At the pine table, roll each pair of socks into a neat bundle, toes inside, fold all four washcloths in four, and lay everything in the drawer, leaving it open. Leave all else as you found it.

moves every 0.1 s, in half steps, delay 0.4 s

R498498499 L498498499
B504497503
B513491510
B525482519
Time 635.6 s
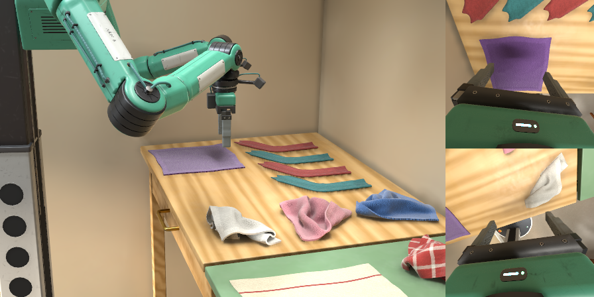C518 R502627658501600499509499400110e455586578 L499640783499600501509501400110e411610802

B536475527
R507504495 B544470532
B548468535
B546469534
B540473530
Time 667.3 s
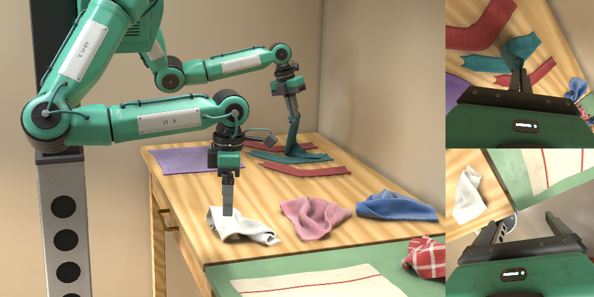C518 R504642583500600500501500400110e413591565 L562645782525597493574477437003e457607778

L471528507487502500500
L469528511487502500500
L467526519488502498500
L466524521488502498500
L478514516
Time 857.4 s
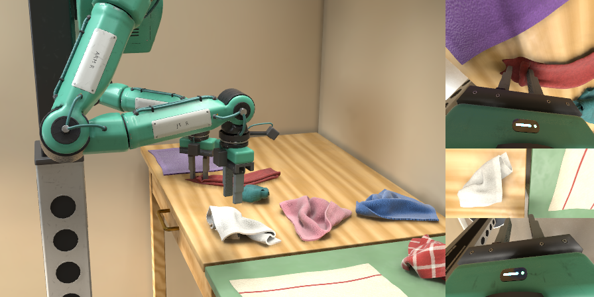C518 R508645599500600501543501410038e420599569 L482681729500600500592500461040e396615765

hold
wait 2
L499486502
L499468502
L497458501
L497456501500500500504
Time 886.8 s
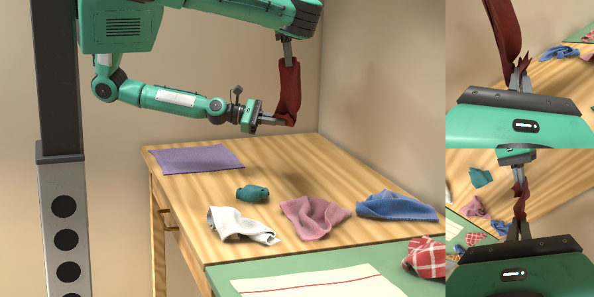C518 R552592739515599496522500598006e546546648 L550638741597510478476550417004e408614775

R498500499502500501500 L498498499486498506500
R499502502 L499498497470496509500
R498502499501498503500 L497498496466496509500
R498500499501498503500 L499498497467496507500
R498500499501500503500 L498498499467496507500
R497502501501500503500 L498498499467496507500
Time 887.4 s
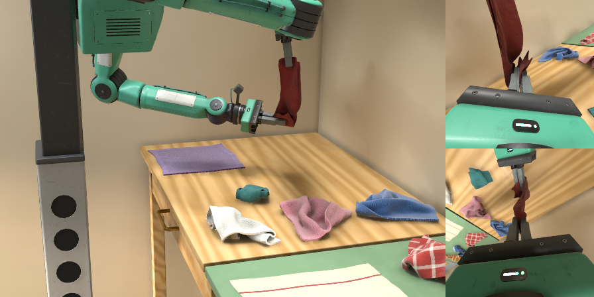C518 R552593740515599497522500597006e546546648 L550638741597511478475540412004e407615773

R497502501501500503500 L499498497466496509500
R498500499501500503500 L499498497466496509500
R498500499501500503500 L499498497467496507500e509496521
R498500499501500503500 L499498497467496507500
R497500501501500503500 L498500499467498507500
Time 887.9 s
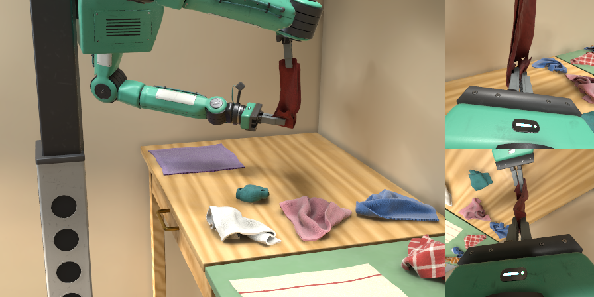C518 R552594740512599497522500598006e545547649 L550638741597511478477509403004e407615773

R498500499501498503500 L496498498467498507500
R498502499501498503500 L498498499466496509500
R498502499501500503500 L498498495466496509500
R497500496 L498498495467496507500
R497502496501500503500 L498498499467496507500
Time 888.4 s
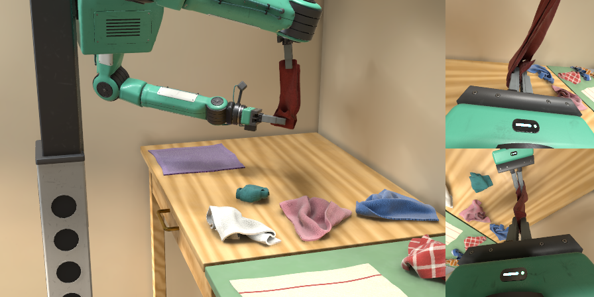C518 R552594741510600498522500598006e545548649 L550638741597511478481480404004e409614778

R498504499 L498498499467496507500
R498504499501500503500 L497498496466498509500
R496502498 L499498497466498509500e512492520
R497502496501500503500 L499498497467496507500
R498502499 L498498499467496507500
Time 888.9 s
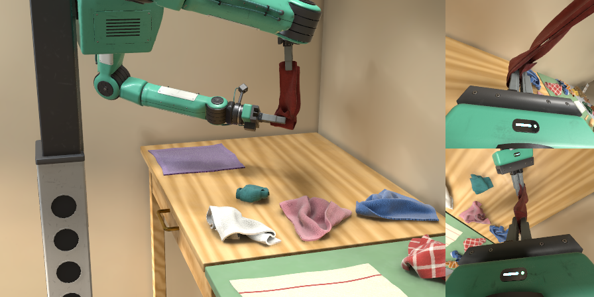C518 R552596741507600498522500598006e545549649 L550638741597511479487447416004e409613780

R498502499501500503500 L497498496465496506500
R496502498 L499498497467496507500
R497502496501500503500 L498498499467496507500
R497502496 L497498496466496509500
R497502496501498503500 L499498497466496509500
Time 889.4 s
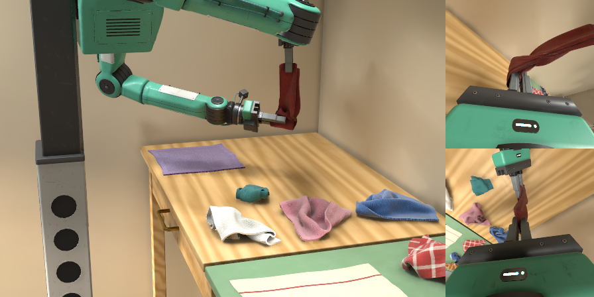C518 R552597741505600499522500598006e544550649 L550638741597511478494423437004e411612783

R497502496501498503500 L499498497467496507500e509498509
R497500496501500503500 L498498499467498507500
R498500499501500503500 L498498499467498507500
R499500497 L498498499466496509500
R497500496501500503500 L499498497466496509500
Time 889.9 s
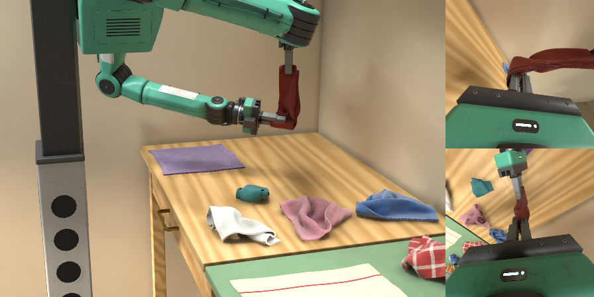C518 R551598741502600499521500598006e544551649 L550638741597511479503407464004e411612783

R497500496 L497498496469496506500e505498503
L497498496480498503500
hold
hold
hold
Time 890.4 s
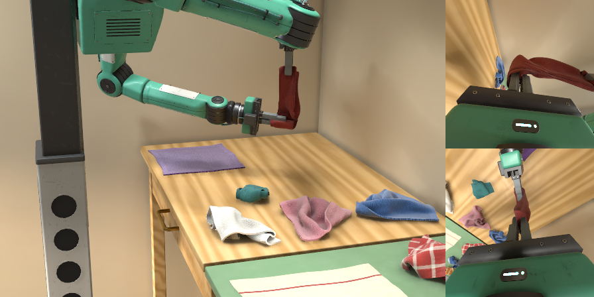C518 R551599741500600500522500598006e544552648 L550638741597511478510401494004e411611784

hold
hold
hold
hold
hold
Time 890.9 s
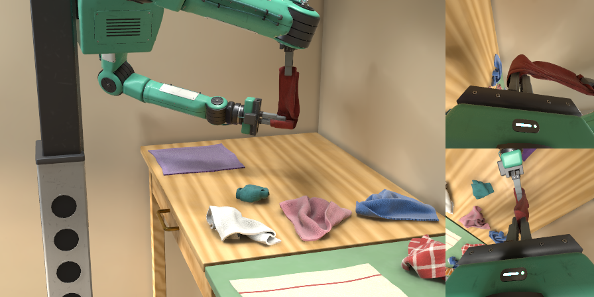C518 R551599741500600500522500598006e544552648 L550638741597511478510401497004e412611785

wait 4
R499498497 L499500497486498504500
R500500496 L499500497471496507500
R500502496 L499498497467496507500
R502502496 L498498499467496507500
R503504499 L498498499467496507500
R503504499 L498498499468496508500
R501504498 L499498497468496508500
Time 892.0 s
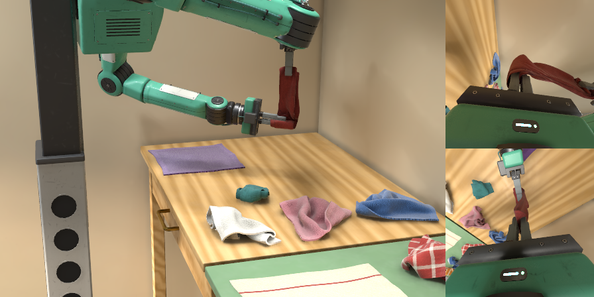C518 R551600741500600500522500598006e544552648 L550638741597511478513401508004e412611785

R501502498 L497498496467498507500
R501504498 L497498496467498507500
R501504498 L498498499467496507500
R502504496 L499498497467496507500
R502504496 L499500497468496508500
